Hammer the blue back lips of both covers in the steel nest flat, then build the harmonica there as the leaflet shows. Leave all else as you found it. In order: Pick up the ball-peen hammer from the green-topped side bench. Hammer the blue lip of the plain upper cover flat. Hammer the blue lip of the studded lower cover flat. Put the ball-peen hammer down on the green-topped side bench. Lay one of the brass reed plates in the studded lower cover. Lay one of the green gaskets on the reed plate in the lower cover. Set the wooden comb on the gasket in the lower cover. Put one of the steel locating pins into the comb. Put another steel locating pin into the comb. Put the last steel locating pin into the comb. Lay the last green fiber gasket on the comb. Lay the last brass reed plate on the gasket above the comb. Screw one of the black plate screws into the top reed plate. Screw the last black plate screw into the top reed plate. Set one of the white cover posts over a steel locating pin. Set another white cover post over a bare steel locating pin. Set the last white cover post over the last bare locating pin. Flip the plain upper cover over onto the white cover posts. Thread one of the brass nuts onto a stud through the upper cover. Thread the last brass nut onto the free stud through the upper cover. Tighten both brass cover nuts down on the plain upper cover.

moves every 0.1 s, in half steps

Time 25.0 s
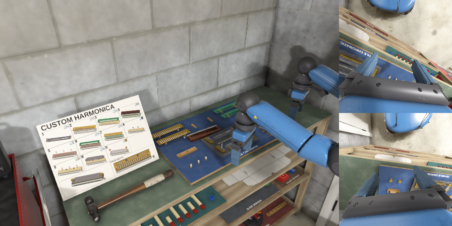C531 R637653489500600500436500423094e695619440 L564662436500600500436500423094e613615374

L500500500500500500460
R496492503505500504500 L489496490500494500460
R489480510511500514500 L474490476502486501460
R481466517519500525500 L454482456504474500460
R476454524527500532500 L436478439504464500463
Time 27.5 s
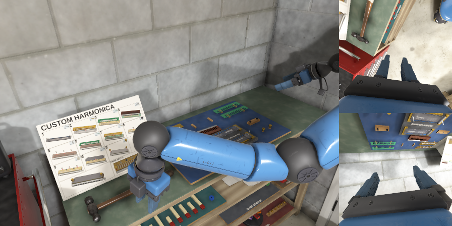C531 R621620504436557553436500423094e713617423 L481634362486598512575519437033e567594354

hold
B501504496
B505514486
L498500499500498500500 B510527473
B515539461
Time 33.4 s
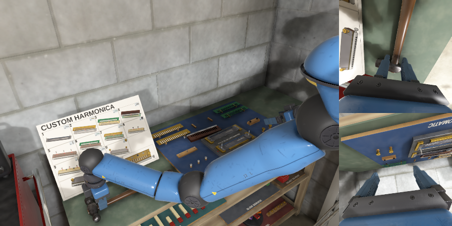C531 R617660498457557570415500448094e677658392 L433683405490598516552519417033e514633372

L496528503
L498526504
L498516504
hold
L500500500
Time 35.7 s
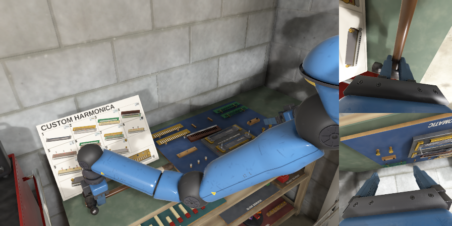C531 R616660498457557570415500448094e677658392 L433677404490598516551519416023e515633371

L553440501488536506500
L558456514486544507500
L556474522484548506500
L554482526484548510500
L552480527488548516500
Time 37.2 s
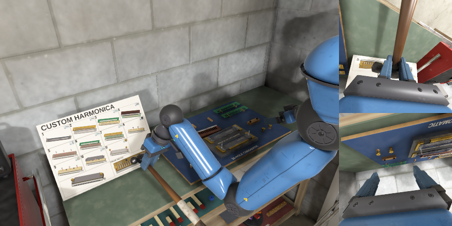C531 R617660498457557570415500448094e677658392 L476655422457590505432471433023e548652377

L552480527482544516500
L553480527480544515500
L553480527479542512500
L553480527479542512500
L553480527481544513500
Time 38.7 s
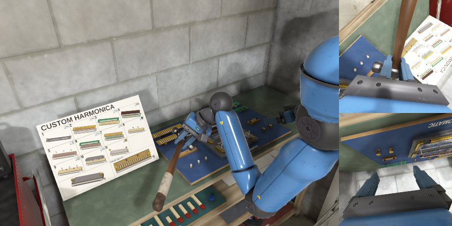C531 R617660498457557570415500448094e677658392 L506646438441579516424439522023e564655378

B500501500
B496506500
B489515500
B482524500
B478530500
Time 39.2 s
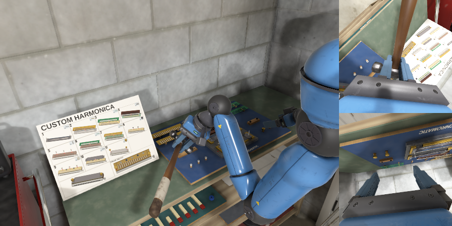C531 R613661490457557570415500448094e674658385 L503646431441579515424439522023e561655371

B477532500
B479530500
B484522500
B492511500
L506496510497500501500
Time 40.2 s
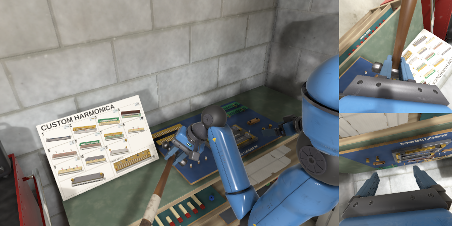C531 R608660477457557570415500448094e668658370 L497646417441580515424439522023e555655356

hold
hold
L503496504
hold
R503496504501494503500 L509496509501502503500
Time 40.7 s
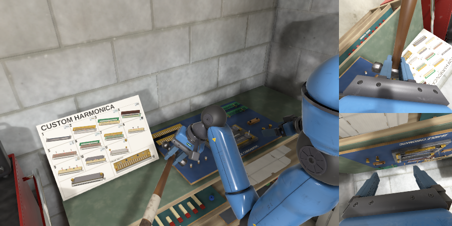C531 R607660476456557570415500447094e668658370 L497646417441579516424439522023e555655356

R508492515502484505500 L526496530506504505500
R516488532503470508500 L542494555511508510500
R523486546506460512500 L555492577513512515500
R526482552508452515500 L563492592515514516500
R529478556510444516500 L569494597516514517500
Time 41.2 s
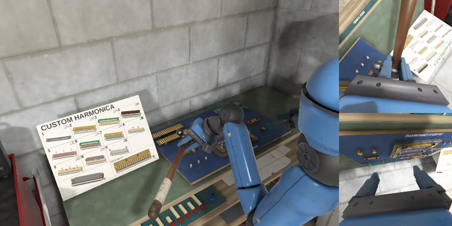C531 R613657487429548552439495421094e660659380 L510645436435570530433428521023e560655358

R532474559509440518500 L571492598516514517500
R536472559509440518500 L573492599516514517500
R538472555511442519500 L572490600518514517500
R534474549510446516500 L572490600518516517500
R530478540507454512500 L573490599518516517500
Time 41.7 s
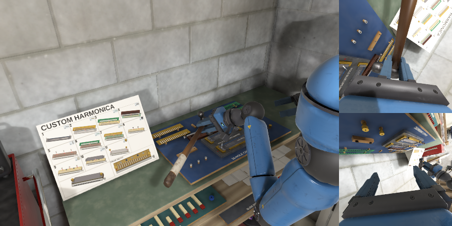C531 R623650503405531509490498401094e664654418 L530643464430552549449416517023e567653365

R522484528505468509500 L574490597518514517500
R513490515502480505500 L573490599518514517500
R505496504 L573488599518516517500
L572488596516516517500
L569488592516514517500
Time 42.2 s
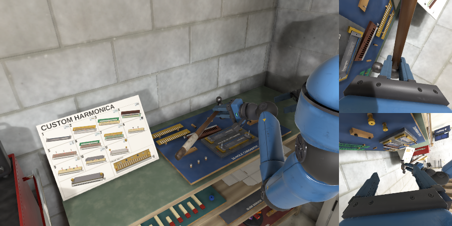C531 R625648506404527497503500400094e667648431 L550642492431531565465407508023e575647377

L563490583516512514500
L548492562510510511500
L529492538507506508500
L511494514
L502494501502502501500
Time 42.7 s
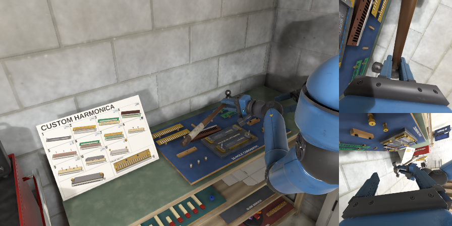C531 R625648506404527497503500400094e667648430 L560641504433521571472404503023e580640385

hold
hold
hold
hold
L498494499
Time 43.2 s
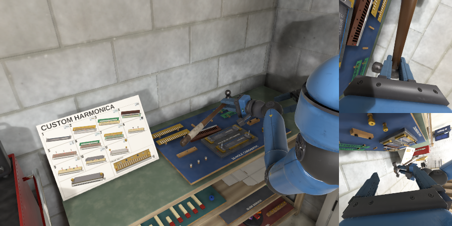C531 R625648506404527497503499400094e667648430 L559641504434521572472404503023e580640385

hold
hold
hold
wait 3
Re501508503 Le501508503
Re500514504 Le501514503
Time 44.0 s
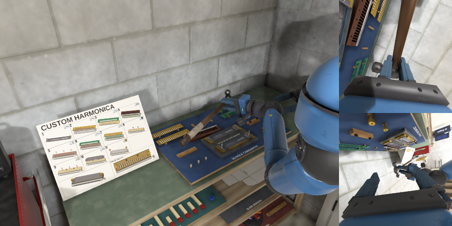C531 R625648506404527497503500400094e667648430 L559641504434521572472404503023e580641385

Re500516504 L501494498e501516503
R500496500e502516505 Le503516504
Re502518505 Le502518505
R501496498e501520507 Le502520505
Re501522507 Le502522505
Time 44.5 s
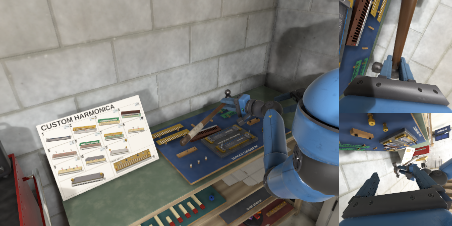C531 R625648506404527497503500400094e668653432 L559640504434521572472404503023e580646386

Re501524507 Le501524507
Re502526510 Le503526508
Re502528510 Le502526510
Re501530512 Le502528510
Re503530512 Le504530511
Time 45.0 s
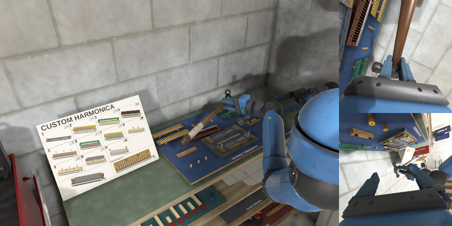C531 R625648506404528498502500400094e668661434 L559640504434521572472404503023e580653388

Re502530514 Le504530511
Re502530514 Le503528512
Re502530514 Le503528512
Re504530515 Le503528512
Re503528517 Le505526513
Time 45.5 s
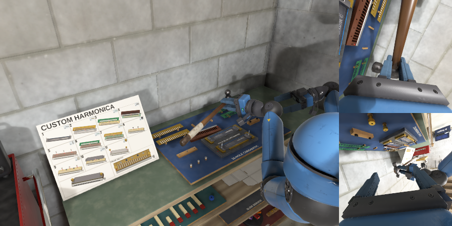C531 R625648506404527497502500400094e669669438 L559640504434521572472404503023e581662391

Re503528517 Le505526513
Re503528517 Le505526513
Re503528517 Le504526515
Re503526517 Le504524515
Re503526517 Le504524515
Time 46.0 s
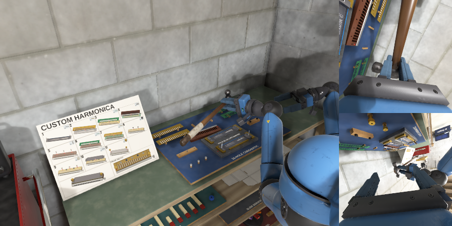C531 R625648506404527497502499400094e670677443 L559640504434522572472404503023e582669395

Re502524519 Le504522515
Re503524517 Le504522515
Re503522517 Le504520515
Re503522517 Le504520515
Re503522517 Le504520515
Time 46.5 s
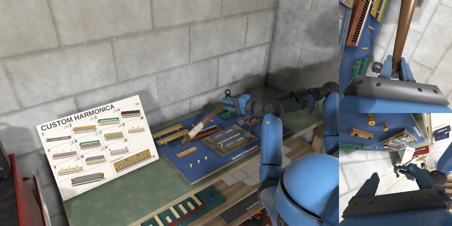C531 R625648506404527497503499400094e670684448 L559640504434521572472404503023e583675399

Re502522519 Le504520515
Re504522520 Le504520515
Re504520520 Le504520515
Re504520520 Le504518515
Re502520519 Le504518515
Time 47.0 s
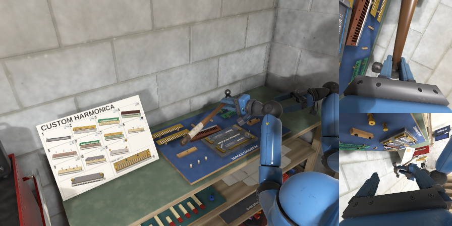C531 R625648506404527497503499400094e671689453 L559640504434521572472404503023e584680403

Re504516515 Le503514512
Re503512512 L501498498e504512511
R501500498e502512510 Le503510508
Re501510507 Le503508508
Re501508507 Le502506505
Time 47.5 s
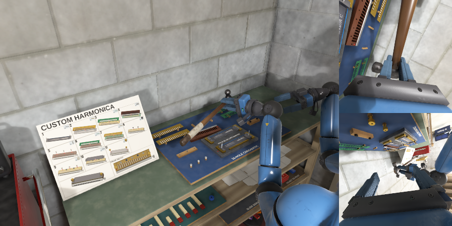C531 R625648506404527497503500400094e672693457 L559640504434521572472404503023e585684406

Re501506507 Le502506505
hold
Re501504503 Le501504503
hold
hold
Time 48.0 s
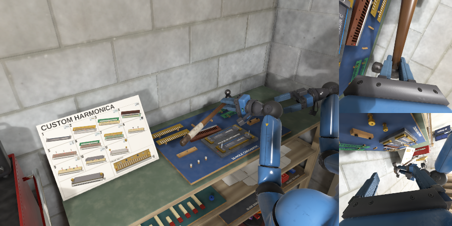C531 R625648506404527497503499400094e672694458 L559640504434521572472404503023e585685407

hold
hold
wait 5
L501500494510494507500
L500500491517490515500
L502500490519490516500
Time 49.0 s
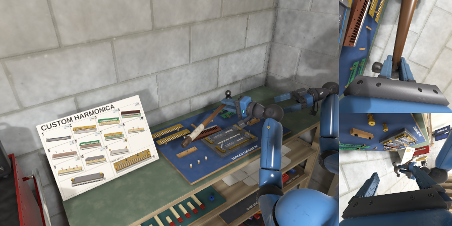C531 R625648506404527497503500400094e672694458 L559641503431516571475403497023e586688405

L501522494511492514500
L509640509475496519500
L516718518449500520500
L504542502491500505500
L490342484537500487500
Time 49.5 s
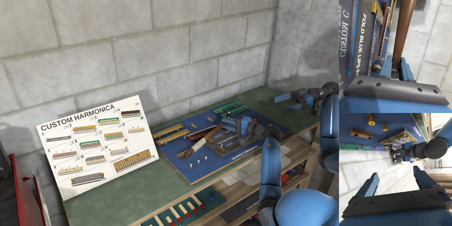C531 R625648506404527497503500400094e672694458 L561664504426511567490401505023e586697398

L497464496506500496500
L513656510461500513500
L503540504493500506500
L489342486539502487500
L495464496506500496500
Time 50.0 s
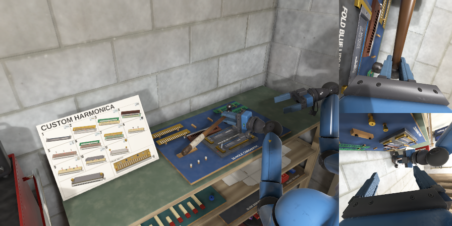C531 R625648506404527497503499400094e672694458 L560652504427508568486401496023e586694401

L511656510461498513500
L503540504493500506500
L491342487536502488500
L497464496506500496500
L511656510461498513500
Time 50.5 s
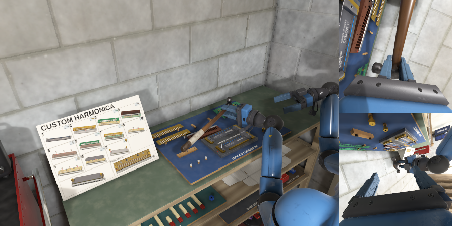C531 R625648506404527497503500400094e672694458 L560654503427510567486401500023e586694401

L503540504493500506500
L489342486538502489500
L497466496506500496500
L513658510461500513500
L503540504493500506500
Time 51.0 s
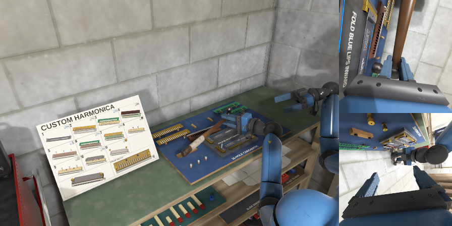C531 R625648506404527497503500400094e672694458 L561667504426514566490401509024e586698398

L488318483544500487500
L486320482542500487500
L495430487
L500492496504500502500
hold
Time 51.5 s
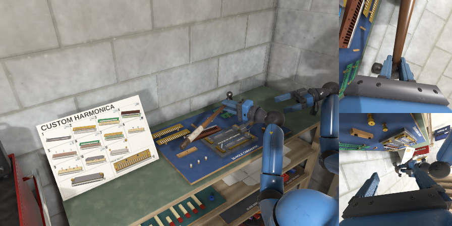C531 R625648506404527497503500400094e672694458 L559641502427504568483402487023e586691403

hold
hold
hold
hold
L496498503498498499500
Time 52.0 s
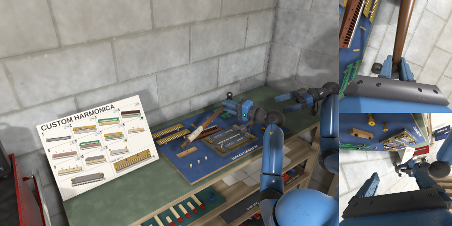C531 R625648506404527497503500400094e672694458 L559641502427504568483402487023e586691403

L497522507490494502500
L508638515464496512500
L518718517447498519500
L504542502491500505500
L488344488537502487500
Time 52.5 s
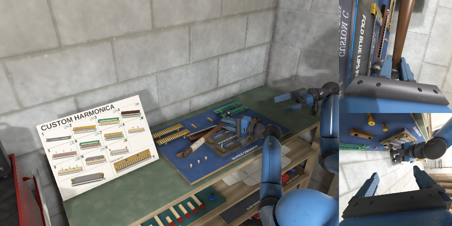C531 R625648506404527497503500400094e672694458 L560667505424512564492401509023e586696399

L496464498506500496500
L514656509461500513500
L504540502493500506500
R499500502 L487344490537500487500
L495464497506500496500
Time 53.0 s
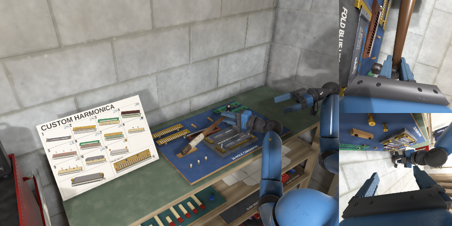C531 R625648506404527497503499400094e672694458 L559652504425509566486401497023e586692402

L514656509462500515500
L504540502493500506500
L488344488535500486500
L496464498506500496500
L514658509462500515500
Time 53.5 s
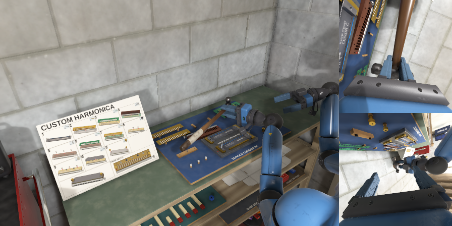C531 R625648506404527497503500400094e672694458 L559654504425511565486401501023e586692402

L503542504493500506500
L487346490535502486500
L495466497505500498500
L513656506462500515500
L504540502493500506500
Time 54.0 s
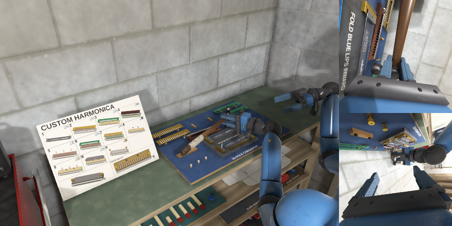C531 R625648506404527497503500400094e672694458 L560662505425513565489401507023e586696399

L487346490536500484500
L496466498506500496500
L514658509462500515500
L504542502492500507500
L488346488535500486500
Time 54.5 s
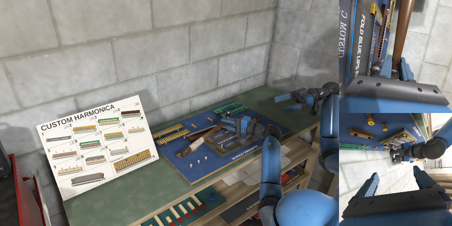C531 R625648506404527497503500400094e672694458 L560664505425512565490401507023e586696399

L496464498504500495500
L514656509462500515500
L504542502493500506500
L486322487542500482500
L483320485539500483500
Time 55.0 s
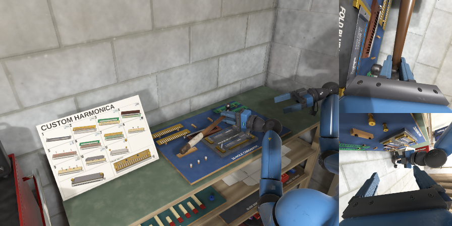C531 R625648506404527497503499400094e672694458 L559650504425509566485401496023e586691403

L494432488516500494500
L499494497504500502500
hold
hold
hold
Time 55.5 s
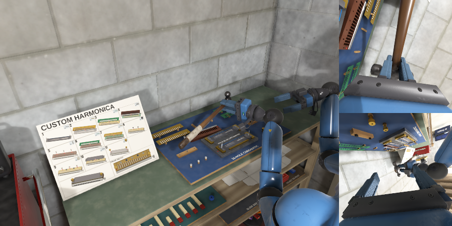C531 R625648506404527497503499400094e672694458 L558642503425507566482402490023e586689405

hold
hold
L492498507503498504500
L489520515500498509500
L510636511470500517500
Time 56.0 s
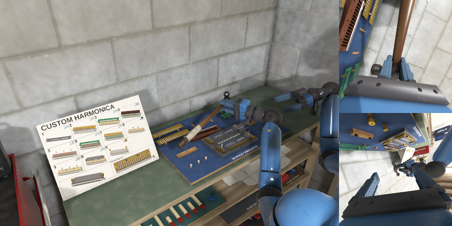C531 R625648506404527497503500400094e672694458 L557642504425505566484402489023e585689404

L532716502448500522500
L507540499491500505500
L478346499536502484500
L494464499504500495500
L524654496462500515500
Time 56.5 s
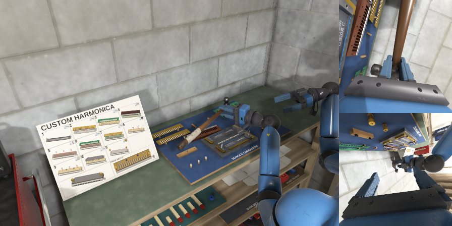C531 R625648506404527497503499400094e672694458 L557649505425506566487401494023e585693402

L507538499493500506500
L478348501536500484500
L493464501504500495500
L526656497462500515500
L507540499495500506500
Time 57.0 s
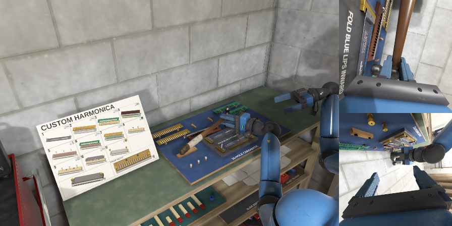C531 R625648506404527497503500400094e672694458 L560667505424510564494401508023e586697399

L476348500535502486500
L493464501504500495500
L526654497462500515500
L507538499493500506500
L476346500536500484500
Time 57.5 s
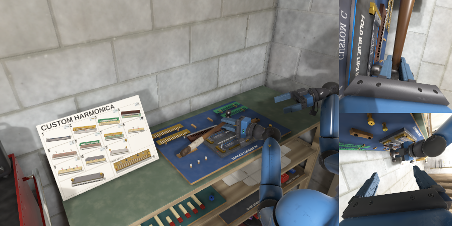C531 R625648506404527497503500400094e672694458 L560664505424509565493400505023e585696399

L494464499504500495500
L526658497462500515500
L507542499493500506500
L474322499541502484500
L470322497541500484500
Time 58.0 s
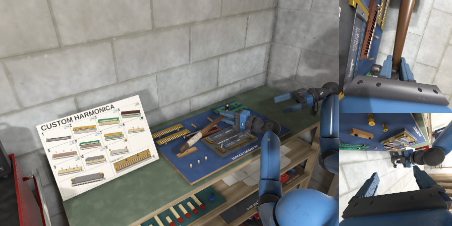C531 R625648506404527497503499400094e672694458 L557650506425506566487401494023e585691403

L489432495
L501492498504500502500
hold
hold
hold
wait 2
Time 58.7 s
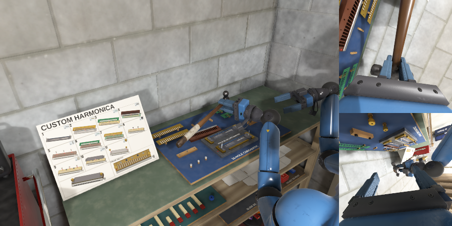C531 R625648506404527497503500400094e672694458 L556641505425503566485402487023e585689405

L501498498
hold
hold
hold
L497498501
L498520504494500504500
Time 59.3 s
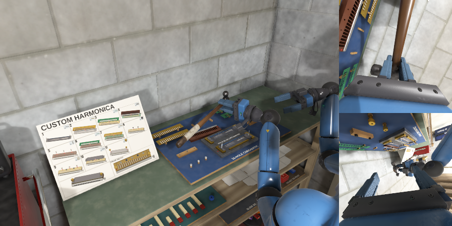C531 R625648506404527497503500400094e672694458 L555642505425503566485402488023e585689405

L522636499467500513500
L541716493449500520500
L510542498491500505500
L471348504534500485500
L491466500506500496500
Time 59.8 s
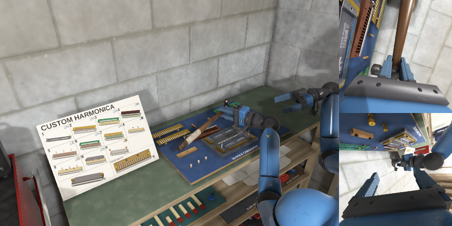C531 R625648506404527497503499400094e672694458 L556649506425506565487401495023e585692402

L530656492462500515500
L510538498493500506500
L473348505536500484500
L493466501506500496500
L528656491462500515500
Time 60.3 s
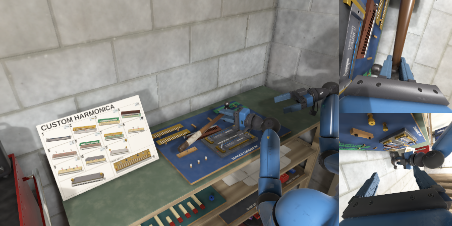C531 R625648506404527497503500400094e672694458 L559662505425511565490401505023e585693402

L508538497493500506500
L473348505534502485500
L492464503504500495500
L528656491462500515500
L508538497493500506500
